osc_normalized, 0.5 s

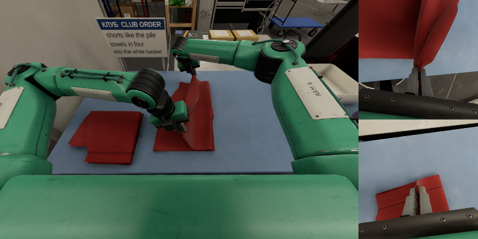R 773 -90 96, 34 -40 -85, -15 -92 37, 7. L 348 -10 153, 1 -41 -91, 1 -91 41, 4. Base. Head 0 55. Camera 128 0 533, 57 0 -82, 0 -100 0

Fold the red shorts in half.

[0.001, 0.027, -0.027, -0.027, 0.002, -0.028, 0.87, 0.001, 0.048, -0.057, -0.040, 0.000, 0.000, 1.00, 0.000, 0.000, 0.000, 0.000, 0.000]
